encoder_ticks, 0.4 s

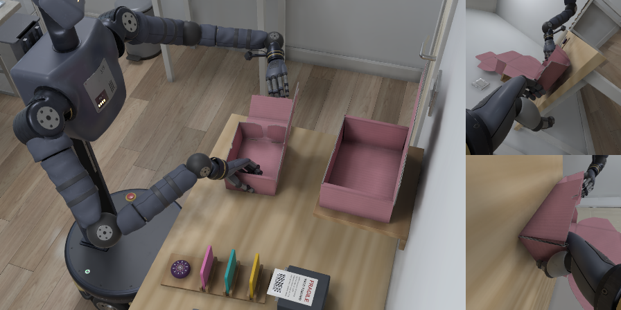R joints 38 25 -54 101 36 -54 -50, 575 -21 24, 69 -8 -72, 0 99 -10, 4, tips 16 39 123, 21 58 123, 4 58 124, -12 59 120, -27 62 108. L joints 27 51 -18 59 126 -81 -111, 543 379 32, 38 -47 -79, -6 84 -53, 53, tips 15 -13 124, 21 -81 125, 4 -81 125, -13 -81 122, -28 -84 110. Torso joints 661. Base. Camera 931 -977 1313, -26 62 -74, 94 33 -6
2485,2336,1431,3194,2455,1437,1483,4,16,39,123,21,58,123,4,58,124,-12,59,120,-27,62,108,2353,2626,1840,2720,3481,1131,782,53,15,-13,124,21,-81,125,4,-81,125,-13,-81,122,-28,-84,110,661,0,0,2048

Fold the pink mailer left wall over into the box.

2460,2336,1422,3179,2414,1478,1477,0,20,69,107,21,44,119,5,51,121,-12,59,120,-27,62,109,2338,2634,1865,2854,3518,1189,896,54,15,-13,125,21,-81,125,4,-82,126,-13,-82,122,-28,-84,110,660,0,0,2048
